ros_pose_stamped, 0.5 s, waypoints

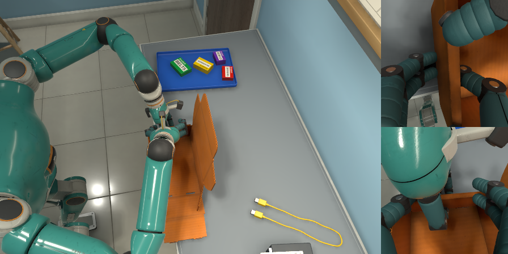R 535 44 83, 19 75 -63, 98 -14 12, 73, tips 0 -45 145, 12 44 147, -12 46 146. L 538 46 25, 21 -27 -94, -18 -96 24, 9, tips 0 10 144, 12 -17 148, -12 -16 147. Base. Camera 466 -568 991, 13 54 -83, 98 -21 1
right_pose: {position: {x: 0.5346, y: 0.0441, z: 0.0830}, orientation: {x: -0.665, y: -0.611, z: -0.358, w: 0.236}}
right_gripper: {position: 0.0726}
right_thumb: {thumb_x: 0.0000, thumb_y: -0.0447, thumb_z: 0.1449}
right_index: {index_x: 0.0115, index_y: 0.0439, index_z: 0.1467}
right_middle: {middle_x: -0.0115, middle_y: 0.0460, middle_z: 0.1463}
left_pose: {position: {x: 0.5384, y: 0.0456, z: 0.0246}, orientation: {x: 0.982, y: -0.074, z: 0.118, w: 0.130}}
left_gripper: {position: 0.0090}
left_thumb: {thumb_x: 0.0000, thumb_y: 0.0096, thumb_z: 0.1443}
left_index: {index_x: 0.0115, index_y: -0.0169, index_z: 0.1480}
left_middle: {middle_x: -0.0115, middle_y: -0.0162, middle_z: 0.1473}
base: {forward: 0.0000, left: 0.0000, turn_left: 0.000}

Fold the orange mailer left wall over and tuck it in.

right_pose: {position: {x: 0.5354, y: 0.0441, z: 0.0919}, orientation: {x: -0.633, y: -0.660, z: -0.322, w: 0.246}}
right_gripper: {position: 0.0742}
right_thumb: {thumb_x: 0.0000, thumb_y: -0.0477, thumb_z: 0.1469}
right_index: {index_x: 0.0115, index_y: 0.0446, index_z: 0.1467}
right_middle: {middle_x: -0.0115, middle_y: 0.0430, middle_z: 0.1465}
left_pose: {position: {x: 0.5397, y: 0.0438, z: 0.0244}, orientation: {x: 0.981, y: -0.075, z: 0.118, w: 0.132}}
left_gripper: {position: 0.0000}
left_thumb: {thumb_x: 0.0000, thumb_y: -0.0028, thumb_z: 0.1372}
left_index: {index_x: 0.0115, index_y: -0.0038, index_z: 0.1430}
left_middle: {middle_x: -0.0115, middle_y: -0.0070, middle_z: 0.1442}
base: {forward: 0.0000, left: 0.0001, turn_left: 0.000}
